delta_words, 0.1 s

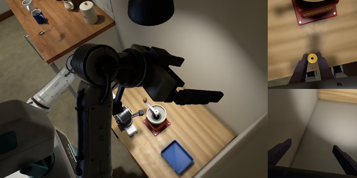R 107 392 258, 74 62 26, -46 18 87, 128. L -131 1057 347, 0 100 0, 53 0 -85, 29. Base. Camera 1092, -9 85 51, 99 10 0

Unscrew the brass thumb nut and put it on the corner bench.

R right 0 L down 16 cw 3 close 29 B500500500
